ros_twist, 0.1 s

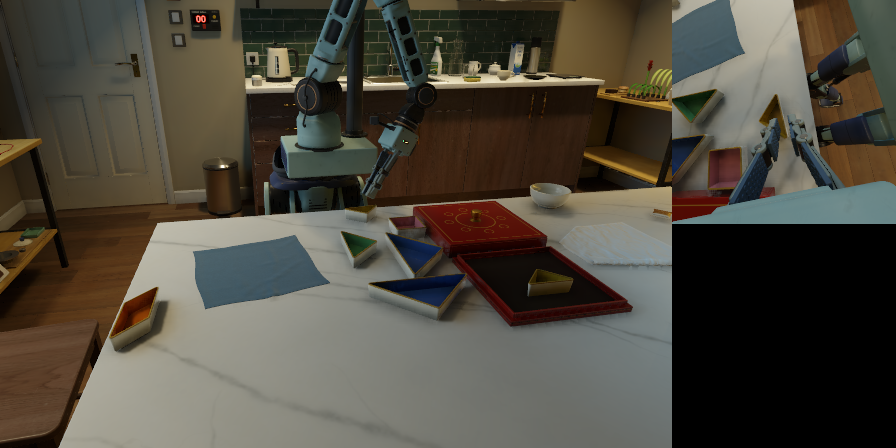R 233 108 75, 11 -50 -86, -99 -10 -7, 17. Base. Camera 1358 -216 477, -90 18 -40, 20 98 0

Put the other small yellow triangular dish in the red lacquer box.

twist: {linear: {x: 0.011, y: -0.018, z: -0.035}, angular: {x: -0.04, y: 0.01, z: 0.00}}
gripper: {position: 0.017}
cmd_vel: {linear: {x: 0.000, y: 0.000}, angular: {z: 0.00}}
